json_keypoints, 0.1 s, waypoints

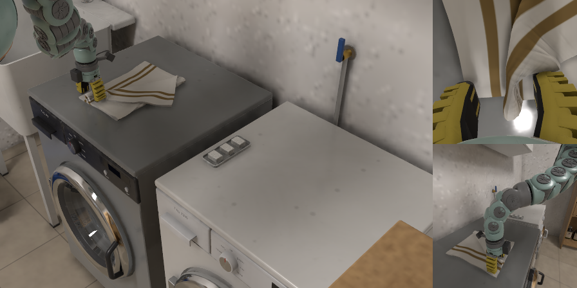R 468 270 31, 0 3 -100, 14 -99 -3, 51. Camera -248 -1064 958, 54 57 -62, 72 -69 -1
{"arm": {"points": [467.9, 265.6, 150.6, 462.8, 305.1, 31.8, 472.6, 234.4, 29.4]}}

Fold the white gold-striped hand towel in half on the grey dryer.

{"arm": {"points": [467.6, 266.2, 170.6, 462.8, 304.6, 51.7, 472.5, 235.2, 49.6]}}
